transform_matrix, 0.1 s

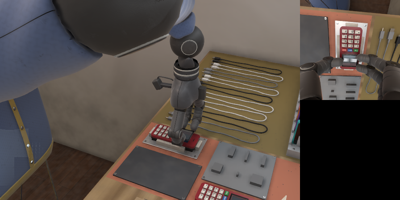R 533 248 30, 4 4 -100, 7 100 4, 34, tips 0 -29 158, 15 27 160, -15 28 160. Camera 709 -463 573, -31 80 -52, 93 37 1
matrix: -0.997 0.065 0.037 0.533 0.067 0.997 0.036 0.248 -0.035 0.038 -0.999 0.030; gripper: 0.034; thumb: 0.000 -0.029 0.158; index: 0.015 0.027 0.160; middle: -0.015 0.028 0.160

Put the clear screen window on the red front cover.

matrix: -0.997 0.065 0.039 0.532 0.067 0.997 0.042 0.248 -0.036 0.044 -0.998 0.026; gripper: 0.032; thumb: 0.000 -0.028 0.158; index: 0.015 0.027 0.159; middle: -0.015 0.026 0.159
